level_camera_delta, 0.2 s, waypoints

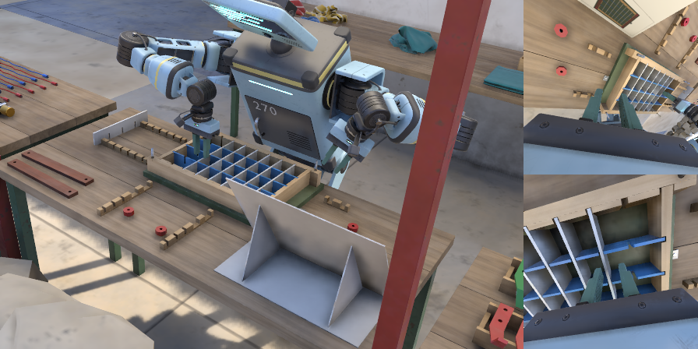R -147 892 1623, 0 100 0, -81 0 58, 29. L 231 752 1335, -36 90 25, -83 -43 35, 30. Base. Camera 960, 3 51 86, 100 -5 0

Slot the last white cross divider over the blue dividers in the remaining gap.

R467486524 L500500500 B500500500
